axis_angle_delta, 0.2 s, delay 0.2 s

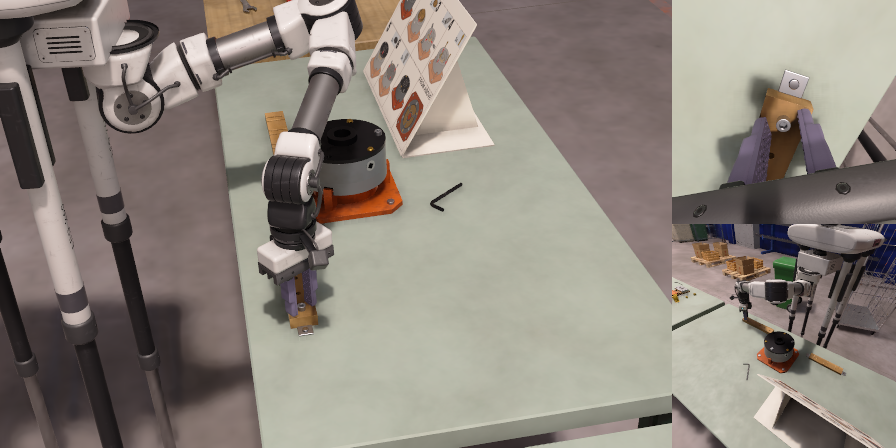R 522 -274 34, 0 0 -100, -75 -66 0, 27. Base. Camera 661 -1490 976, -5 83 -55, 100 2 -6

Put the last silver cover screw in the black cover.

position: 0.0 0.0 0.0; rotation: -0.57 -0.80 0.18 0.1; gripper: 0.0
base: 0.0 0.0 0.0
